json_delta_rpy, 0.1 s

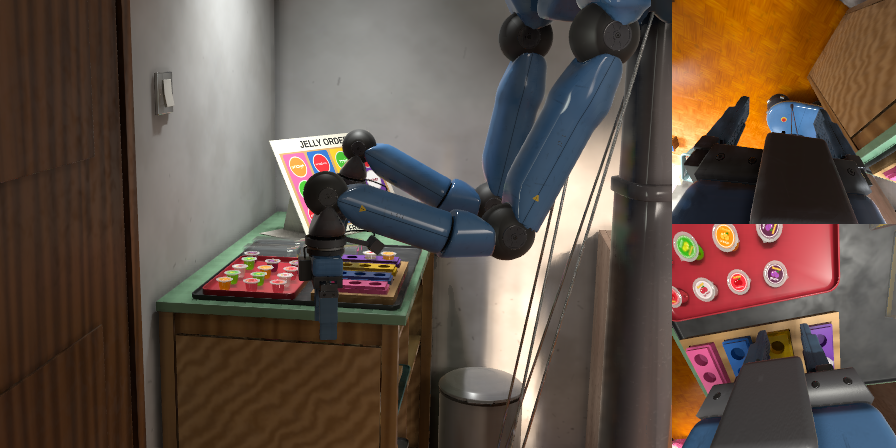R 479 -288 88, 23 -7 -97, -28 -96 0, 45. L 546 224 57, 0 0 -100, 0 -100 0, 94. Base. Camera 680 1712 524, -10 -98 -19, -99 10 1

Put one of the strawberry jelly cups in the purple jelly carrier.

{"right": {"position": {"x": 19.9, "y": 7.2, "z": -1.0}}}
